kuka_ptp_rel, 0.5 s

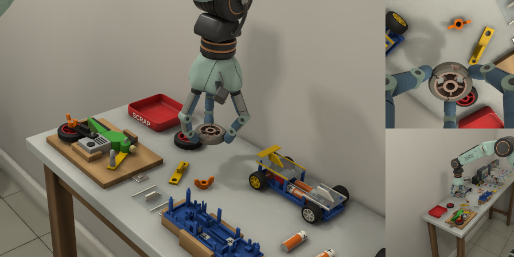R joints -8 32 76 -1 61 -110, 561 81 854, 0 1 -100, -48 88 1, 53, tips 0 -34 146, 30 17 146, -29 17 146. Torso joints 147. Base. Camera 46 -570 1325, 51 70 -49, 82 -57 5

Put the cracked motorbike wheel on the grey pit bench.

PTP_REL {A1 0.61, A2 5.43, A3 -1.01, A4 0.08, A5 -4.43, A6 -0.54}
GRIP(37.6)
